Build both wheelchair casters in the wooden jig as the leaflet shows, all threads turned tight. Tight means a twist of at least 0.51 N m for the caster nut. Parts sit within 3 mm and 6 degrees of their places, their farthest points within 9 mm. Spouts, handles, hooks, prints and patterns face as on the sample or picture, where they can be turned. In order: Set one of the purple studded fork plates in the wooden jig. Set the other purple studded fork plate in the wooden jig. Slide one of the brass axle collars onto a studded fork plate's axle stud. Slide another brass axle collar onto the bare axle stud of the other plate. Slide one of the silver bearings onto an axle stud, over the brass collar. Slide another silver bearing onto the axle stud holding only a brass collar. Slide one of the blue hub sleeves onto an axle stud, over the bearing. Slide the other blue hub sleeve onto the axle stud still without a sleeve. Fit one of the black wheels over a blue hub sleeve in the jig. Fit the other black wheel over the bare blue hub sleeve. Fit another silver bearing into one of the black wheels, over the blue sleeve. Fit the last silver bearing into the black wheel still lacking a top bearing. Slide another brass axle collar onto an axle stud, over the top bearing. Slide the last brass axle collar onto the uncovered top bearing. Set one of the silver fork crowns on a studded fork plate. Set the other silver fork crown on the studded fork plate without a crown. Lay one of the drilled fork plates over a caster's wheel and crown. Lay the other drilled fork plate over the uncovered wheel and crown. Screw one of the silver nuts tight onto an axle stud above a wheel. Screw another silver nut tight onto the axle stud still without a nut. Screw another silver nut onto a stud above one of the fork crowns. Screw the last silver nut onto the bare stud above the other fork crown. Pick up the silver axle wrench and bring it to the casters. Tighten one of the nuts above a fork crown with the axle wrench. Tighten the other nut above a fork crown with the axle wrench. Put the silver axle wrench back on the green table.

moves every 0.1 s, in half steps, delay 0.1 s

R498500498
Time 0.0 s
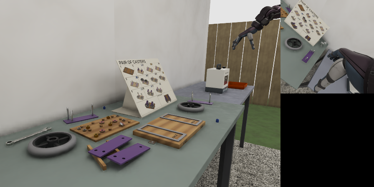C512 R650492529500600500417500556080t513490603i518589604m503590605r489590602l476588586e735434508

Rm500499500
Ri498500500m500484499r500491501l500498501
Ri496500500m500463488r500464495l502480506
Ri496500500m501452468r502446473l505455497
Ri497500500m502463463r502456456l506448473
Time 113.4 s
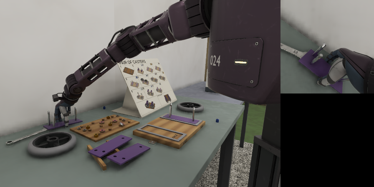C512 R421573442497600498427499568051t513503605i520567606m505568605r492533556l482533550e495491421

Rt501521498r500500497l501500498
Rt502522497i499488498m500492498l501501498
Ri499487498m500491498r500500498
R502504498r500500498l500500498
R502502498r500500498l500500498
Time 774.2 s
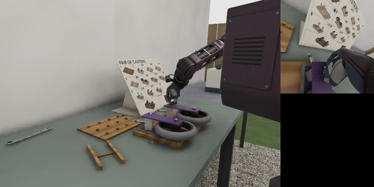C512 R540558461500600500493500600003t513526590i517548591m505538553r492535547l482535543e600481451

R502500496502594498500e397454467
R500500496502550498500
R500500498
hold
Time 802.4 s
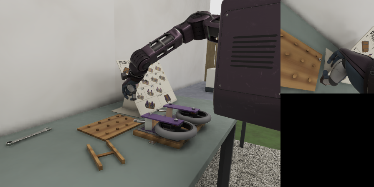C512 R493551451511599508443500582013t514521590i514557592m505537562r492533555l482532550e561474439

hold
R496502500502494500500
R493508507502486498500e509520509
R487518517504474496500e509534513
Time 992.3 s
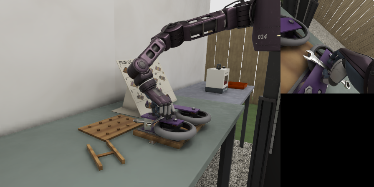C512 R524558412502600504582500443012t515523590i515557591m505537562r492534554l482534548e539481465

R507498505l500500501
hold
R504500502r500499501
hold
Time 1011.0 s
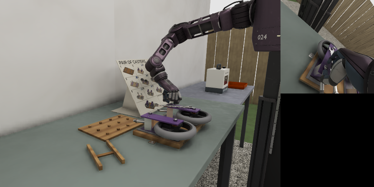C512 R539557460500600500577500436011t514522591i515557591m506536562r492534555l482532550e555475513

R498478498500508500500
R492478497500516500500
R488482495500524500500
R483486493500530500500
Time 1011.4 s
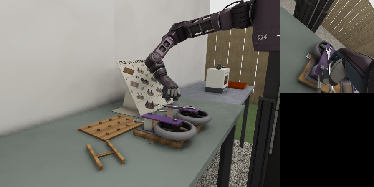C512 R538553460500600499571500430011t514522591i515557591m506536562r492534555l482532550e556473515

R481488494500534500500
R479488494500536500500
R481488494500536500500
R481488494500532502500
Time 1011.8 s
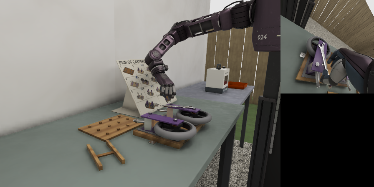C512 R533550459500600500550500413011t514522591i515557591m506536562r492534555l482532550e558472518

R484488495500528502500
R488490495500522500500
R494494497500514500500
hold
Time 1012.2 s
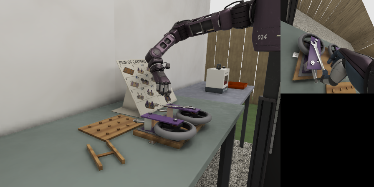C512 R531548458499600500536500407011t514522591i515557591m506536562r492534555l482532550e559471520

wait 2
Rt500499501i500501502
Rt500494507i500508509m499501510
Rt500483513i501520513m498511528
Rt500475512i503526511m499537540
Rt500473506i504523504m500549532
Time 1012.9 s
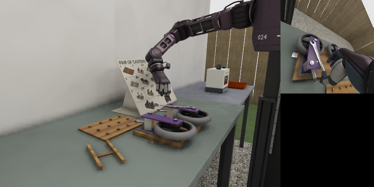C512 R530548458499600500535500406022t514516598i514566601m505537574r492534555l482532550e559471520

Rt498482500i505512499m501538516
Ri503505499m501524502
Rm501510499
hold
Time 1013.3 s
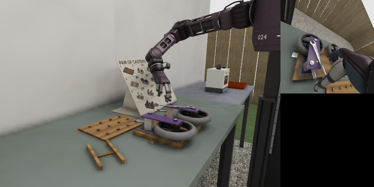C512 R530548458499600500535500406080t513490603i519587605m505584606r492534555l482532550e559471520

hold
hold
R498500498500506500500t500517501i500486501m500488500
R494502497500514500500
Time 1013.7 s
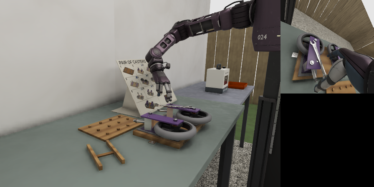C512 R530548458499600500534500406080t512492603i520586605m505587605r492534555l482532550e560471520

R486502495500528500500t500516501i500487500m500488500e500492502
R479502494502538500500t500513500i500489500m500488500
R473502492502546500500t500513500i500488500m500488500
R471504493500548500500t500506500i500488500m500488500
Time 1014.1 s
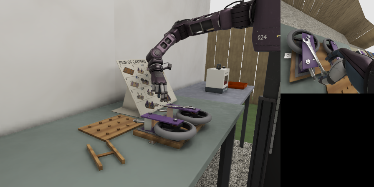C512 R527549457500600501514501401049t512510604i520571605m505573605r492534555l482532550e559470520

R475504492500544500500t500504500i500495500m500493500
R481502494500536500500t500502500i500496500m500495500
R490500495500520500500t500499500i501500500m500499500
Rt501503500i500497500m500498500
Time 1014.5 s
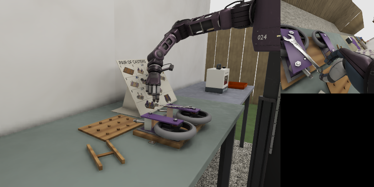C512 R522550456500600501485501401034t512516604i520562605m505563605r492534555l482532550e560470520

Rt500502500i500499500m500498500
Rt500504500i500497500
Rt500499500i500500499m501500500
R502500498t500500501i500501500m500499500
R502502498t500499500i500501500
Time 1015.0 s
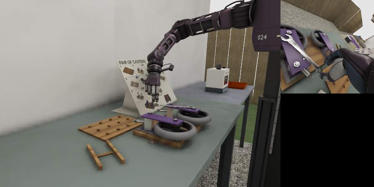C512 R521550456500600501484501401030t513518604i520560605m506561605r492534555l482532550e560470520

R502506498
R504510500500502502500
R504512500
R504514500
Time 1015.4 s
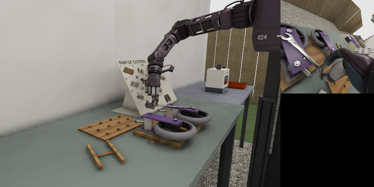C512 R522552456499600501483501401030t512517604i520561605m505560605r492534555l482532550e560470520

R504516498
R504516498
R504514498
R504512500498502500500
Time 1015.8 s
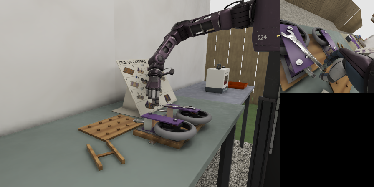C512 R522555456500600501483501401030t512517604i520561605m505560605r492534555l482532550e559471519

R502508500
R502504500500500500500
hold
hold
hold
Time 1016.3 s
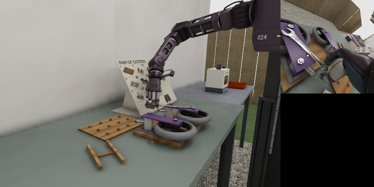C512 R522556456500600500483500401030t512517604i520561605m505560605r492534555l482532550e559473519

Rt500505500i500495500m500495500
R502498498
Rt500505500i500495500m500495500
Rt500504500i500495500m500495500
Rt500504500i500495500m500495500
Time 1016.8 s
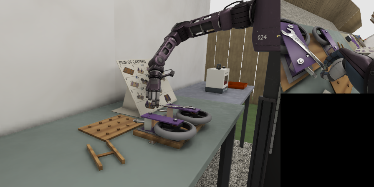C512 R522556456500600500483500401021t513522604i520556605m505556605r492534555l482532550e559472519

Rt500504500i500495500m500495500
Rt500499500i500495500m500495500
Rt500504499i500498499m500498499
Rt501512496i499496498m500496497r500500498l500501499
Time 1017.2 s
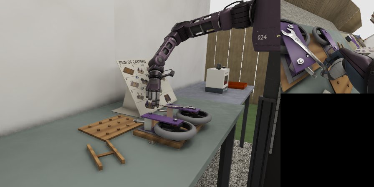C512 R522556456500600500483500401015t513523605i520552606m505551606r492534555l482532550e559472519

Rt502520493i499494497m500494496l501500498
Rt502520493i498492497r500500497
Rt502518494m499492497l501500498
Ri498491497r499500498l501500498
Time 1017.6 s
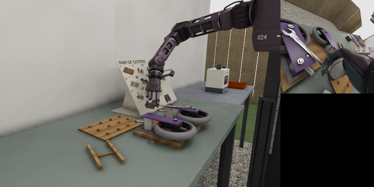C512 R522556456500600500483500401013t513526604i520551605m506551605r492534553l483533548e559472519

Rr499500498l500500498
Rr500500498l500500498
R502498498
R502494496t501517494r500500498l500500498
R499490492498496500500
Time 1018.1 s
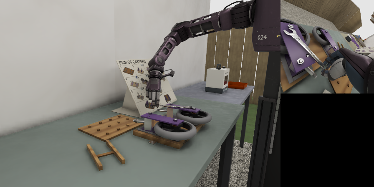C512 R522556456500600500483500401012t513526604i520551605m505551605r492534550l482533546e559472519

R499486488496494500500
R497482486496492500500r500501498l500501499
R494482482496492500500
R494486480498490500500
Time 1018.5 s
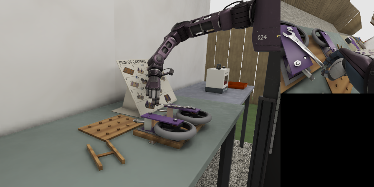C512 R521554455499600498487498401012t513526604i520551605m505551605r492534549l482533544e559472519

R494492476500490500500
R494496474500488500500
R494498472500488500500
R495498470500484500500
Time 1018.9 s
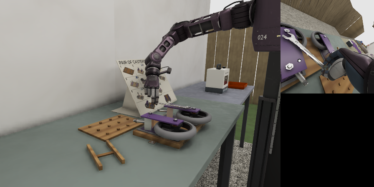C512 R520552450500600497494497400012t513526604i520551605m505551605r492535548l482534543e556473516

R497498464500480500500
R500500458500476500500e475508464
R502500452500472500500e470508455
R503498449500470500500
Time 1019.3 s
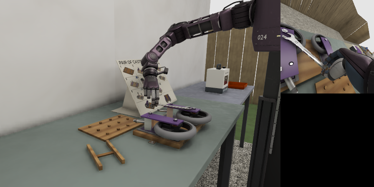C512 R519552443500600497508497400012t513526604i520551605m505551605r492535548l482534543e552475510

R507498447500468500500
R509498449500470500500
R513498449500470500500
R516500450500468500500
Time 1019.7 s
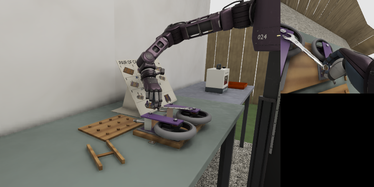C512 R520552433501600497530497405012t513526604i520551605m505551605r492535548l482534543e546477500

R518500450500468500500
R520498452500468500500
R524498454500468500500
R526498455500466500500e485504449
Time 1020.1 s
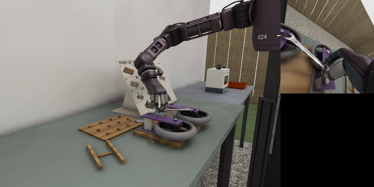C512 R523552423502600497551497414012t513526604i520551605m505551605r492535548l482534543e543480490

R530498457500466500500e488500451
R532498459500466500500
R535500461500466502500
R537500463500466502500t501516495m500492496r500501499l500501499
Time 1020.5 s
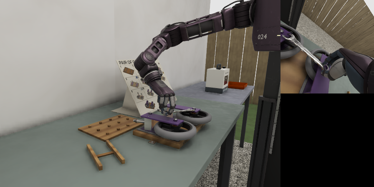C512 R528552414503600497570496429012t513526604i520551605m505551605r492535548l482534543e540481480

R541498464500466500500
R541498466500466500500
R543498470500468500500
R546498472500468500500
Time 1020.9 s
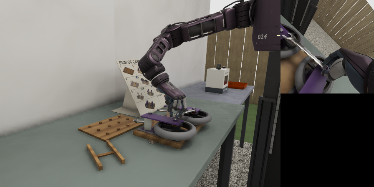C512 R536552407503600498585497448012t512526604i520551605m505551604r492535547l482535543e539482471

R548498476500466500500e496496458
R548500478500466500500
R549500482502466500500
R551498483502466500500
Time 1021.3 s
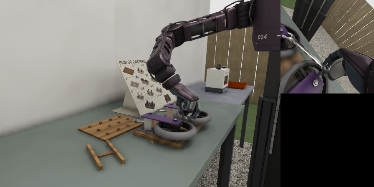C512 R545552401503600499595497470012t512526604i520551605m505551604r492535547l482535543e539482463

R551498487500468500500
R549498490500470500500e501492470
R538500497500476500500e500488474
R524500500500484500500e499486484
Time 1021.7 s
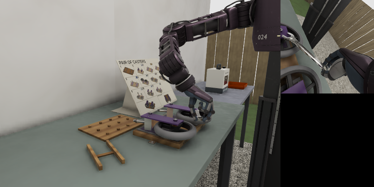C512 R555552399503600500600497493012t512526604i520551605m505551604r492535547l482535543e540482456

R512498505
R505498506
hold
R502500502
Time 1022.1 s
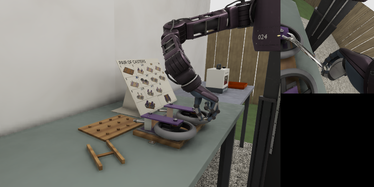C512 R558552400503600500600497500012t512526604i520551605m505551604r492535547l482535543e539480455

hold
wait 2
R504498500500498500500
hold
R506498501
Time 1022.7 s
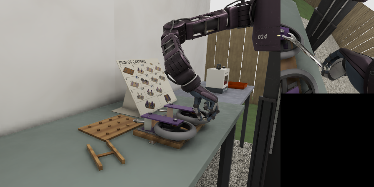C512 R558552400503600500600497500012t512526604i520551605m505551604r492535547l482535543e539480455

R506500503t500517494m500493497r499501500
R505500506
R503498506
R503498506
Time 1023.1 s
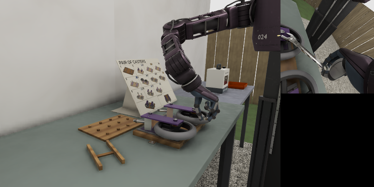C512 R559552401503600500600497501012t512526604i520551605m505551605r491536547l482535542e539480456

R501500506
R501500506
R501498506502498500500
R502498504
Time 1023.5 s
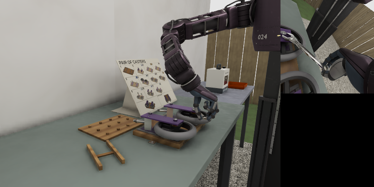C512 R558552402503600500600497501012t512526604i520551605m505551605r491536547l482535542e539480458

R502500504
hold
hold
hold
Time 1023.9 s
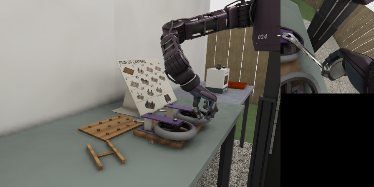C512 R558552403504600500600496501012t512526604i520551605m505551605r491536547l482535542e539480458

R502498502
R500498504t502517494
R501498506
R499500506500502500500
R492500505500508500500
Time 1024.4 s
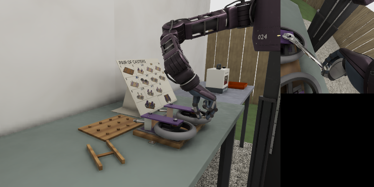C512 R558552404504600500600496501012t512526604i520551605m505551605r491536547l482535542e539480459

R482500504500514502500
R476498504500520502500
R472498504500524500500
R470500507500526500500
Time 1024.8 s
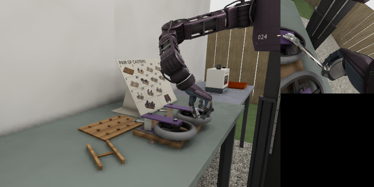C512 R554552405503600500600497492012t512526604i520551605m505551605r491536547l482535542e539480462

R468500507500526500500
R471498509500524500500e498492522
R475498508500522500500
R484500505
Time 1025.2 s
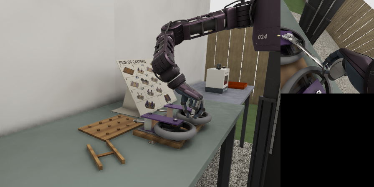C512 R547552407504600499596496472012t512526604i520551605m505551605r491536547l482535542e538479468

R496500502500504502500
hold
hold
Ri498490496
